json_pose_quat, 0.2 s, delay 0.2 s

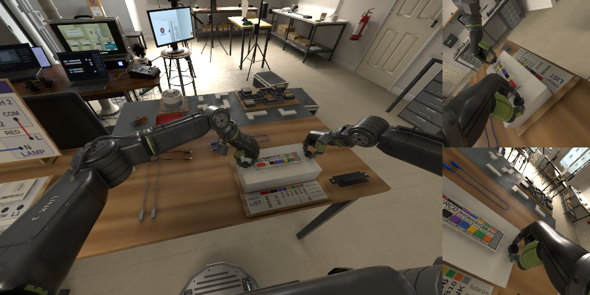R 454 -424 96, -1 1 -100, 100 4 -1, 9, tips 14 30 124, 18 64 125, 7 45 62, -10 43 56, -22 41 51. L 444 -163 95, 1 0 -100, 18 98 0, 10, tips 17 -29 124, 17 -63 125, 6 -45 63, -10 -42 56, -22 -42 51. Camera 103 -18 565, 68 -11 -73, -16 -99 0
{"right": {"position": [0.454, -0.424, 0.096], "rotation": [0.005, -0.691, -0.722, -0.001], "gripper": 0.009, "thumb": [0.014, 0.030, 0.124], "index": [0.018, 0.064, 0.125], "middle": [0.007, 0.045, 0.062], "ring": [-0.010, 0.043, 0.056], "little": [-0.022, 0.041, 0.051]}, "left": {"position": [0.444, -0.163, 0.095], "rotation": [0.003, 0.089, 0.996, 0.000], "gripper": 0.010, "thumb": [0.017, -0.029, 0.124], "index": [0.017, -0.063, 0.125], "middle": [0.006, -0.045, 0.063], "ring": [-0.010, -0.042, 0.056], "little": [-0.022, -0.042, 0.051]}}

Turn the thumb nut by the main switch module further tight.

{"right": {"position": [0.455, -0.423, 0.097], "rotation": [0.006, -0.891, -0.454, 0.003], "gripper": 0.000, "thumb": [0.022, 0.055, 0.114], "index": [0.020, 0.041, 0.116], "middle": [0.007, 0.045, 0.063], "ring": [-0.010, 0.042, 0.056], "little": [-0.021, 0.041, 0.051]}, "left": {"position": [0.443, -0.163, 0.096], "rotation": [0.001, 0.322, 0.947, 0.003], "gripper": 0.000, "thumb": [0.020, -0.055, 0.115], "index": [0.020, -0.039, 0.116], "middle": [0.006, -0.046, 0.063], "little": [-0.021, -0.041, 0.051]}}
